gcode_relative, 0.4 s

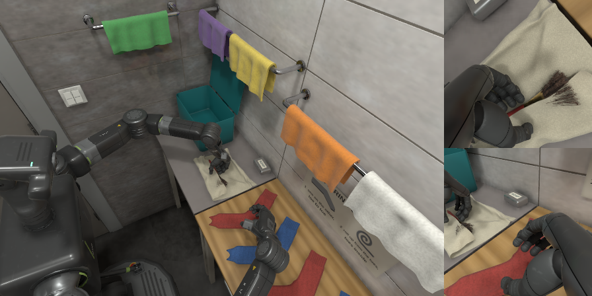R 589 -123 929, -24 64 -73, 89 45 11, 47, tips 15 16 124, 21 78 125, 4 78 125, -13 78 121, -28 80 109. L 592 158 866, -43 0 -90, -90 -1 43, 31, tips 15 -24 124, 21 -70 125, 4 -71 125, -12 -70 122, -28 -72 109. Base. Camera 310 -476 1755, 30 61 -73, 90 -44 0

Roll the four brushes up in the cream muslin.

T1 G91 G1 X0.0 Y0.0 Z0.0 A0.0 B0.0 C0.0 S47.0
T2 G91 G1 X3.3 Y-0.1 Z2.3 A0.0 B7.2 C0.0 S24.3
T2 M100 (thumb) 0.0 -3.6 0.2
T2 M100 (index) 0.0 2.5 0.3
T2 M100 (middle) -0.1 2.7 0.3
T2 M100 (ring) 0.0 1.1 0.0
T2 M100 (little) -0.1 1.0 0.0
